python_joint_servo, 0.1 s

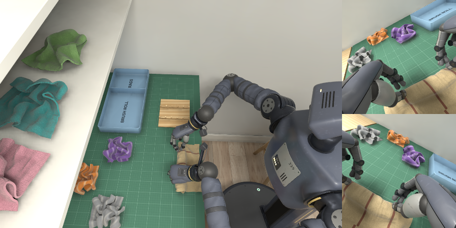R joints 27 65 -33 133 43 -72 68, 464 -234 843, 6 26 -96, 99 -13 2, 1, tips 15 40 125, 24 56 126, 7 56 125, -10 40 66, -21 39 60. L joints 75 15 -86 107 40 -73 86, 488 -107 842, -4 -26 -96, -97 24 -3, 6, tips 15 -36 124, 24 -57 126, 6 -57 125, -10 -40 66, -21 -39 60. Torso joints 588. Base. Camera 581 355 1840, -8 -62 -78, -99 12 0
right.servo_j([0.469, 1.133, -0.571, 2.328, 0.757, -1.261, 1.185])
right.gripper.move(0.001)
right.move_thumb(0.015, 0.040, 0.125)
right.move_index(0.024, 0.056, 0.126)
right.move_middle(0.007, 0.056, 0.125)
right.move_ring(-0.010, 0.040, 0.066)
right.move_little(-0.021, 0.039, 0.060)
left.servo_j([1.307, 0.267, -1.502, 1.871, 0.701, -1.279, 1.503])
left.gripper.move(0.006)
left.move_thumb(0.015, -0.036, 0.124)
left.move_index(0.024, -0.057, 0.126)
left.move_middle(0.006, -0.057, 0.125)
left.move_ring(-0.010, -0.040, 0.066)
left.move_little(-0.021, -0.039, 0.060)
torso.move(0.588)
base.move(0.000, 0.000, 0.000)

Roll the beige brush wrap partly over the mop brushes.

right.gripper.move(0.000)
right.move_thumb(0.015, 0.044, 0.125)
right.move_index(0.024, 0.050, 0.126)
right.move_middle(0.007, 0.051, 0.125)
right.move_ring(-0.010, 0.041, 0.066)
left.gripper.move(0.000)
left.move_thumb(0.015, -0.040, 0.124)
left.move_index(0.024, -0.051, 0.126)
left.move_middle(0.006, -0.052, 0.125)
